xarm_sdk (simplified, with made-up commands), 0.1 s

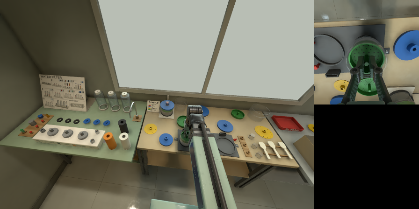R 536 39 85, 0 0 -100, 1 100 0, 11. Base. Camera 38 181 801, 73 9 -67, 13 -99 0
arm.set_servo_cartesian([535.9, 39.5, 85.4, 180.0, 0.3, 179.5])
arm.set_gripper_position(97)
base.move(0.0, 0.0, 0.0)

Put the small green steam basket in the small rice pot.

arm.set_servo_cartesian([535.9, 39.5, 77.4, 180.0, 0.4, 179.5])
arm.set_gripper_position(62)
base.move(0.0, -0.2, 0.0)
